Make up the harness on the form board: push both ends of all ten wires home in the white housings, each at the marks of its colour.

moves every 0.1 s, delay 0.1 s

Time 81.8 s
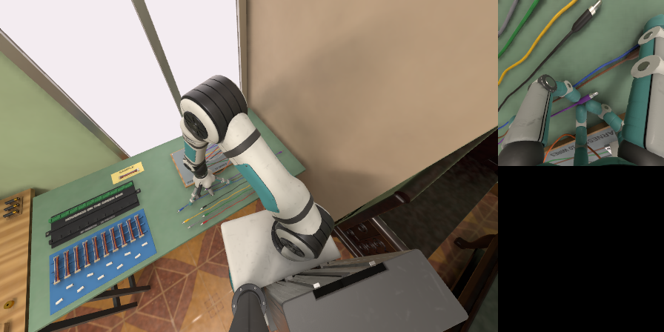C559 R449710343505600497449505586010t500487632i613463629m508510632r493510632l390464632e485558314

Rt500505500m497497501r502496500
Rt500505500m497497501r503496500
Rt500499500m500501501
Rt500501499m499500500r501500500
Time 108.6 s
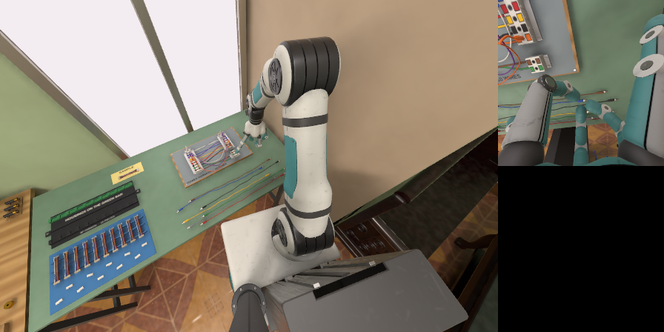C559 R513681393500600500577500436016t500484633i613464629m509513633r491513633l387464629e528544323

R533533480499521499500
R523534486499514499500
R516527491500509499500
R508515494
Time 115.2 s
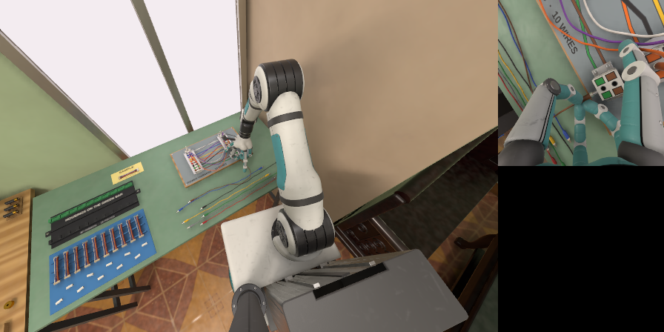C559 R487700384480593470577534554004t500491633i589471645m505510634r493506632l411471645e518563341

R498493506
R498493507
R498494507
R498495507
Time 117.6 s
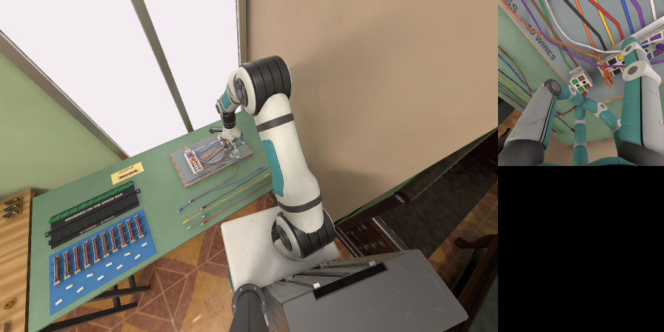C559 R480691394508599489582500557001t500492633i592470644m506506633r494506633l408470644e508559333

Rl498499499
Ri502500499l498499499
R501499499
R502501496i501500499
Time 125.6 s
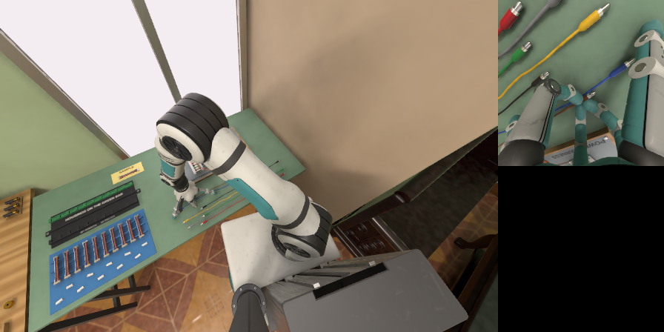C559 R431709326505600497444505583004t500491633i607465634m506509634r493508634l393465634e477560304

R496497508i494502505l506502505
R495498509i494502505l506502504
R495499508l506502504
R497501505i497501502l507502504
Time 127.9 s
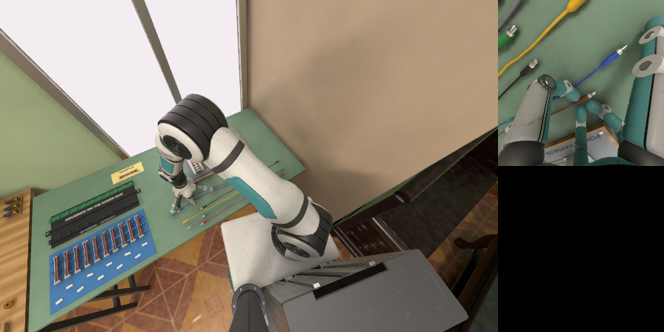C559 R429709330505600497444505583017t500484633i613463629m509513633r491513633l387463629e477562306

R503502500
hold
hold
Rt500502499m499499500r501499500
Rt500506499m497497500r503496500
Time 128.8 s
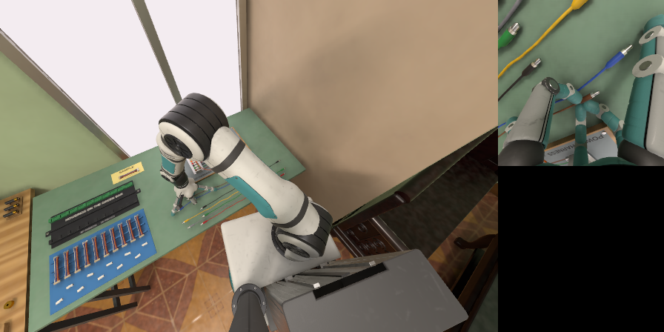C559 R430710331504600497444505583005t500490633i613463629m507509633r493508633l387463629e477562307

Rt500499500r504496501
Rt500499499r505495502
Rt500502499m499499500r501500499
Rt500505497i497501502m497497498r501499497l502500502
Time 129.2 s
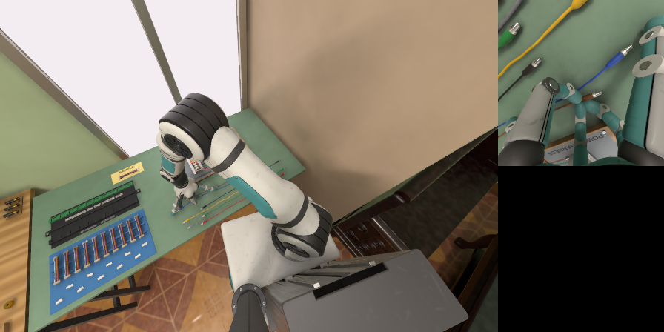C559 R430710331504600497445505583004t500489633i613463629m508510633r496504633l387463629e477562307

Rt500507495i494502505m496495496r502498495l505502504
Rt500507495i494502505m496494496r504496495l507502506
Ri494502505l506502505
Ri494502505l506502505
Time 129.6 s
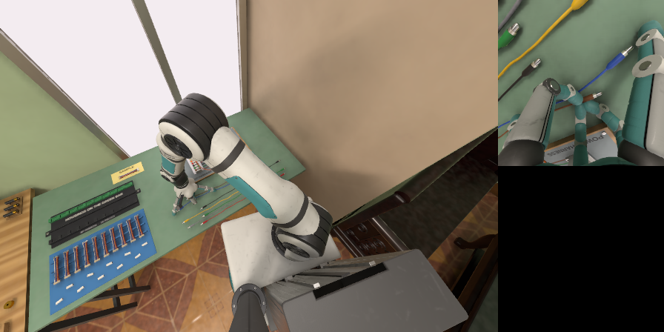C559 R430710331504600497444505583002t500491632i608465633m507509632r496505632l393465635e477562307

Ri494502505l506502505
Ri494502505l506502504
Rl506502504
R502498499i494502505
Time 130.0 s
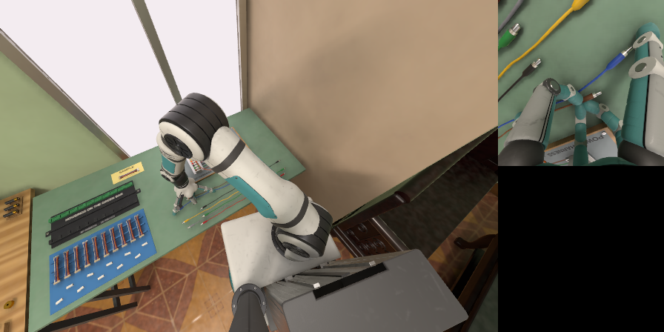C559 R430710331504600496444506583002t500491632i607466635m507509632r496505632l397467638e477562307

R503483500500503499500l506502504
R504469503500507499500i494502505l507502504
R507472509498519498500t500504497m497497497r503498497l505502503
R511484515495531496500l505501502
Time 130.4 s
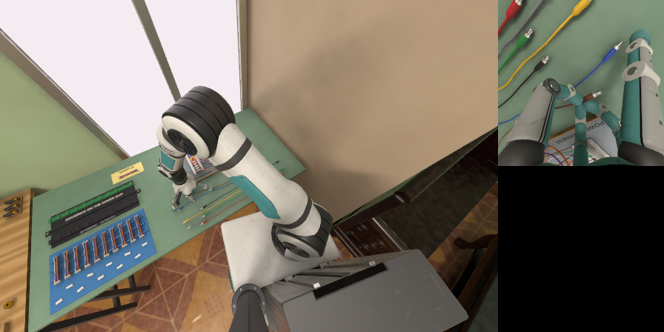C559 R431701333505600494457507590002t500491632i601468640m507509632r495505632l404469642e482556306

R512493519493537496500t500505497m497496497r503497497l504501502
R512498519493538497500t500506496m496495496r503496496l504501502
R513500519493537497500r504496496l504501502
R514500518492537498500
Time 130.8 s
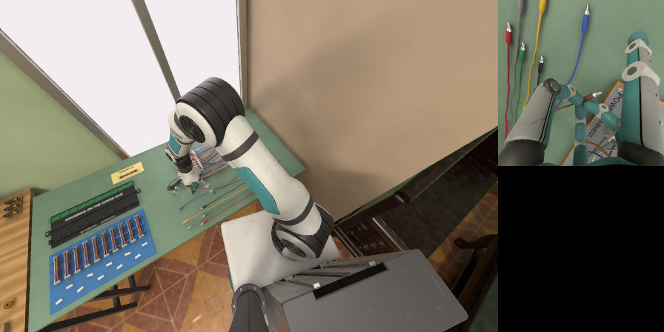C559 R436699340504598481512519597002t500491632i600468640m507509632r495505632l409470644e485558314

R513500518492538500500
R514500518493538502500
R514500518493537503500
R512501519494535503500
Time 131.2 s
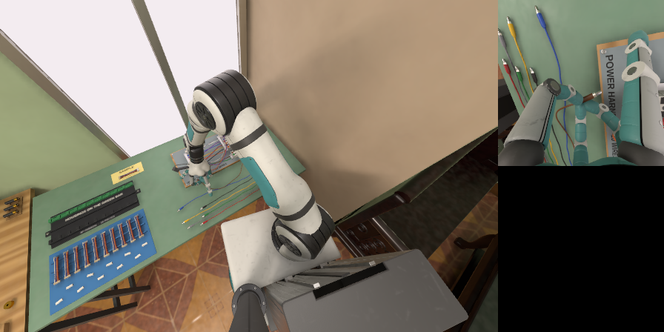C559 R441699348488595471562530572002t500491632i600468640m507509632r496505632l411471645e492559322

R504506521496525502500
R496509520498512501500
R495507512500504501500t500505496r503496496
R498502504500501500500t500504497m497496497r503497497
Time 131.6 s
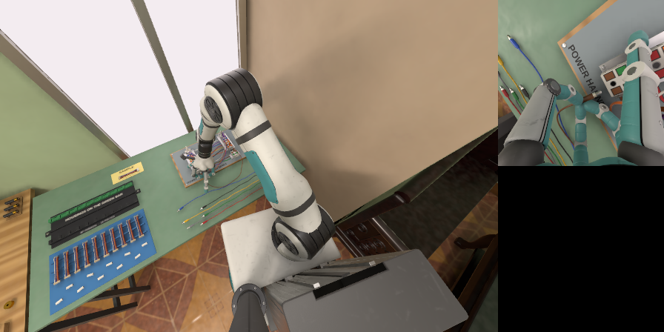C559 R441703356479593471577534553002t500491632i600468640m507509632r495505632l411471645e493562327

hold
hold
hold
R500499501
R498499502
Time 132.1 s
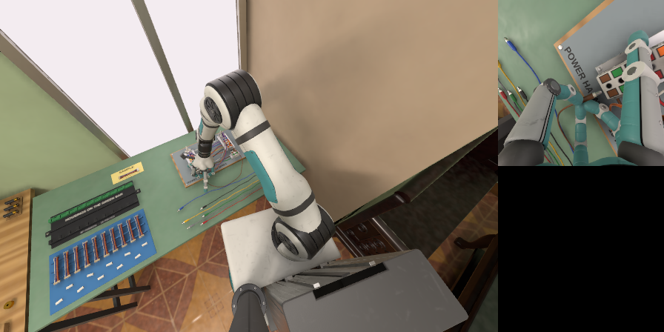C559 R440703356479593471578534553002t500491632i600468640m507509632r495506632l411471645e493563327

R498497502
R500494502
R500492503
R499492503t500505496m497495496r503496496
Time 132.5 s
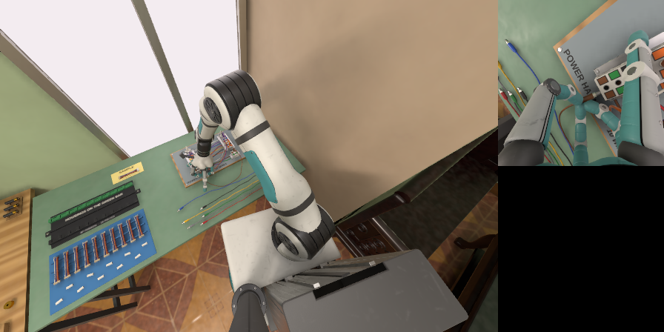C559 R440701357479593471577534553003t500491632i600468640m507510633r495505632l411471645e493562327

R498492504t500506495m496494495r504496496
R498491505
R499492506r504496496
R499493507
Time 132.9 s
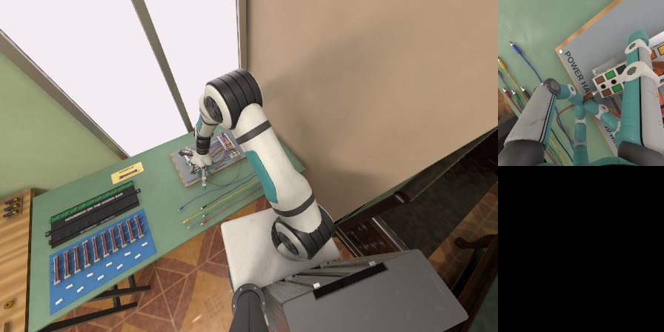C559 R439698359479593471577534553003t500491633i600468640m505511633r495505632l411471645e494561327

R499494507
R499495506
R499496505t500504497i499500501m498498498r504497497
R499496505t500503498m498500499r503498498l499500499
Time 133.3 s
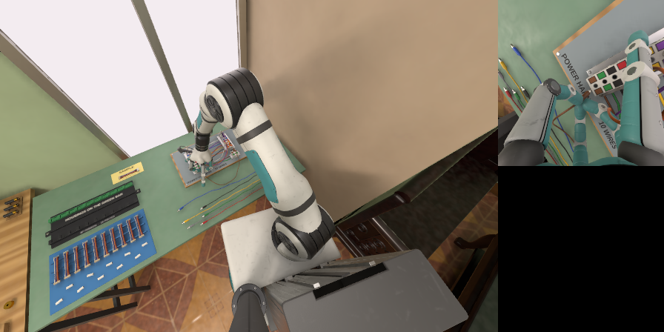C559 R438696362479593471577534554001t500491632i600468640m507507631r494505632l411471645e494562327

R499497506i501499499l497499498
R499498506i503499498l496499498
R499498505m498499499l496499498
R499497503501500500500l497499499
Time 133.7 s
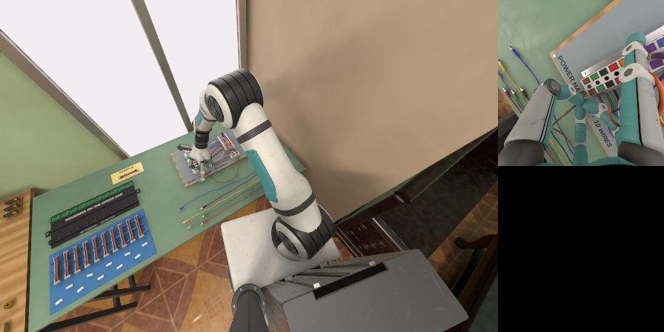C559 R437696364479593471577534553002t500491632i600468640m507508632r494505633l408470644e494563328

R500489501503500497500i502499498l497499499
R500480498505500492500
R496481496509500486500
R491488497512499481500
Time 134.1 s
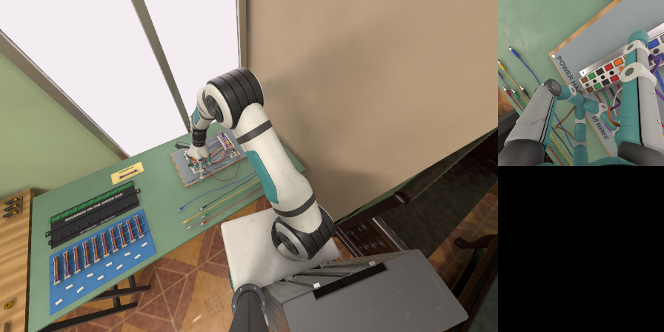C559 R437691365487596476580524555001t500492632i599468640m507507632r494505632l405469642e492559323

R490498499510499484500
R493506500506500490500l500500499
R498506500503500495500i505499496l499500499
hold
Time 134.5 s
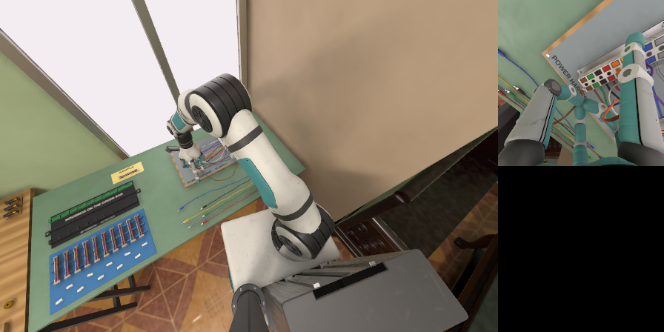C559 R433691365507599489582501557001t500492632i598468641m507507632r494505632l405469642e486562320

Ri506498496l498500499
hold
Rl498499499
R502501500i504499497
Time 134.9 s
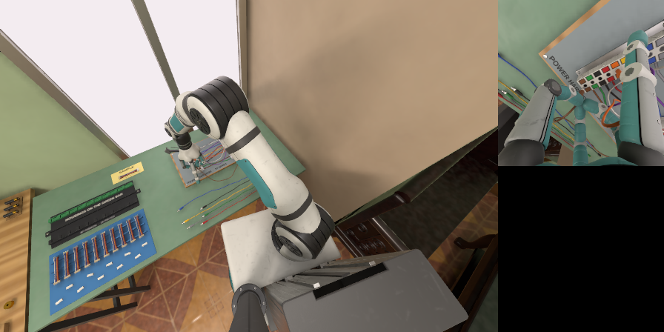C559 R433691365508599489582500557001t500492632i602467639m507507632r494505632l403469641e486562320

R502502501
R502503501l499500499
R501504501
R500503503l499500499
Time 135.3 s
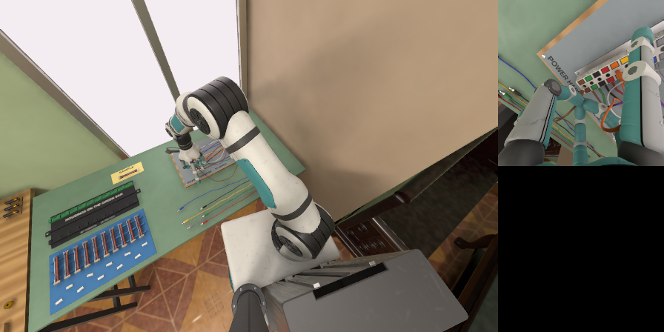C559 R433693366508599489582500557001t500492632i604466637m507507632r494505632l402468640e486563321

R500502504l498499499
R501502503i502499498
hold
Rt500503498i501499499m497498498r504497498l501501501
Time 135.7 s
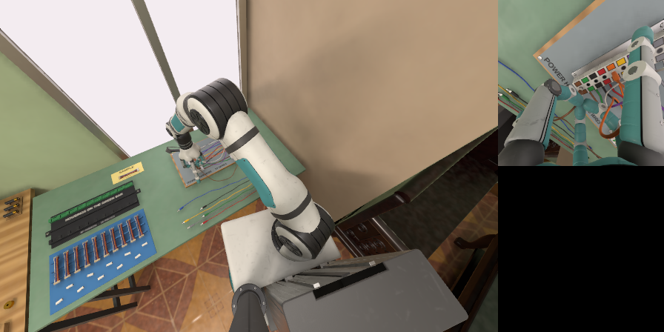C559 R433693367507599489582500557001t500492631i604466637m507507632r494505632l399467639e485564322

Ri501500499r504497497l503501502
Rt500504497i501500499m496497497r504496497l504501502
R501502499l502500501
R500504498t500505496i504499497m496497497r505496496l498499499
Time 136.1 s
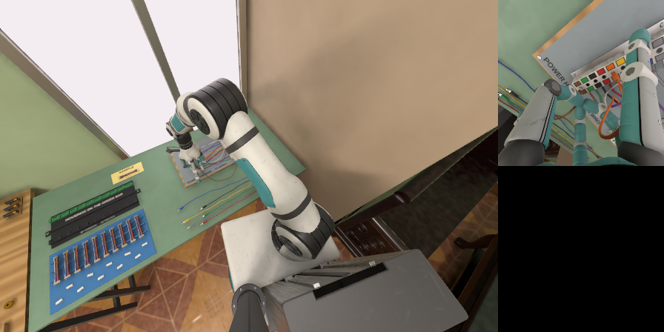C559 R433693367507599489582500557000t500493631i601467639m507507631r494505632l403468641e485564322

R500505498i506498496r505495496l496499498
R501507498t500506496m496497497l497499498
R502509498m495496496r506494495
R503510498t500507495
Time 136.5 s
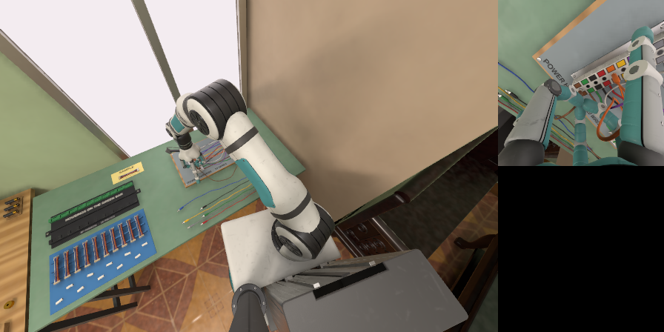C559 R432694367507599489582500557000t500493631i605466636m507506631r495505632l399467639e485565322

R503509497i499500500
R502510497t500507495m495496496r507493495
R502511497t500508495i497501502m495496496r507492495l501500500
Rt500508495i496501503m494495496r507492495l501501501
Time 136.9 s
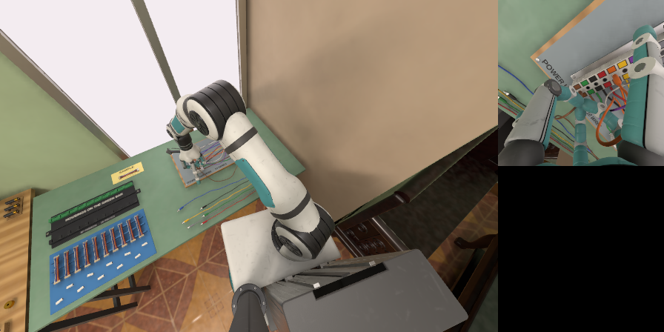C559 R432695367507599490582500557000t500493630i604466636m506505630r495506630l399467638e484565323

Rt500508494i496501503m494495495r507491494l501501501
Rt500509494i496501502l501501501
Ri497501502m494494494r508491493l502500501
Rt500508494i500501500m494495495r507492494l501500500
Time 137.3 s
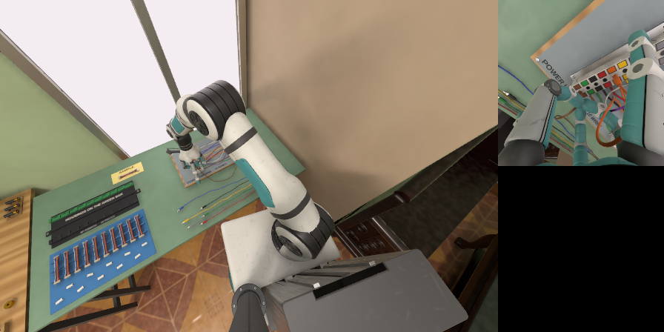C559 R432695367507599490582500557000t500493629i599468640m506505630r495506630l401468640e484565323

R503509497t500502498i506498496m497500498r503497498l495498496
R503507497t500494502i511496492m501505502r498504502l489497492
R502504497t500491503i511496491m503508503r496507503l487496490
R502502497t500490505i508497493m503507504r496508504
Rt500491505
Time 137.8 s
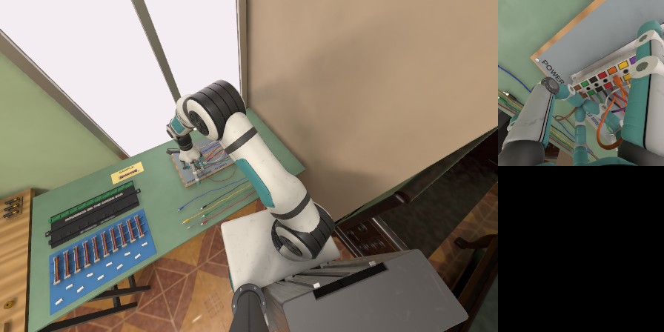C559 R433696366508599489582500557012t500486632i610464631m508511632r492511632l389464631e484565322

R502498499t500498501r499502501
Ri501500499
hold
R501497499
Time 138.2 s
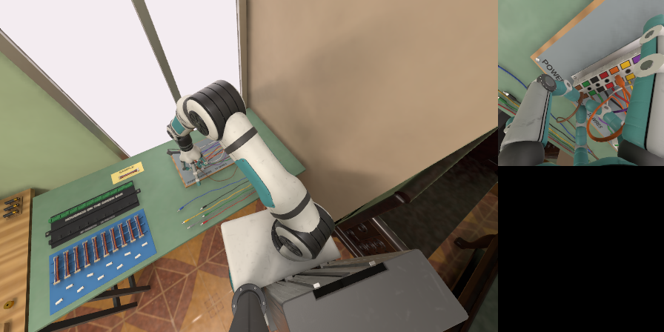C559 R433696366508599489582500557016t500483633i612463629m509513633r491513633l387464629e485565322

R501484499502500502500
R502469499505500504500
R508457499508503505500
R516455499508508505500
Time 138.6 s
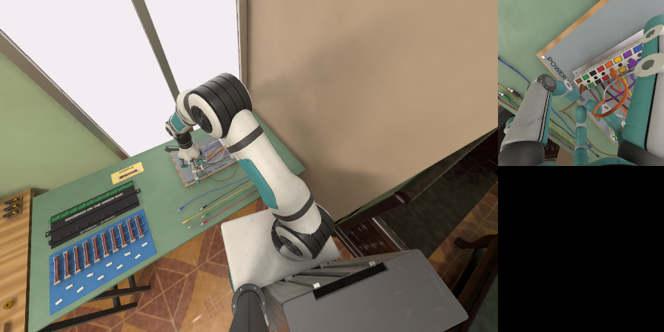C559 R434685366503600496583500556016t500483633i613463629m509513633r491513633l387464629e491556316

R534470501505519503500
R554489503502530501500
R564500505500535500500
R565502504500536499500
